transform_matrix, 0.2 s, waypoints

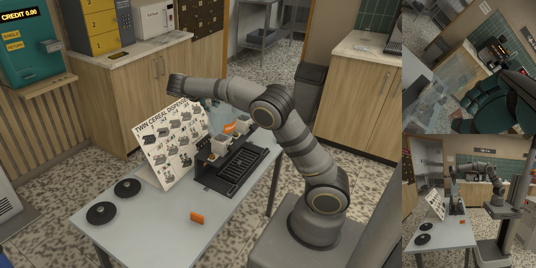R 518 -153 374, -8 -32 -95, -12 -94 33, 18, tips 13 24 104, 18 54 105, 3 55 105. Base. Camera 18 606 887, 48 -66 -57, -81 -58 -1
matrix: 0.990 -0.121 -0.078 0.518 -0.140 -0.938 -0.318 -0.153 -0.034 0.325 -0.945 0.374; gripper: 0.018; thumb: 0.013 0.024 0.104; index: 0.018 0.054 0.105; middle: 0.003 0.055 0.105
base: 0.000 0.000 0.000

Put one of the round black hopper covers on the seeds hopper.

matrix: 0.990 -0.123 -0.073 0.518 -0.140 -0.939 -0.314 -0.152 -0.030 0.321 -0.946 0.382; thumb: 0.013 0.023 0.104
base: -0.001 0.000 0.000
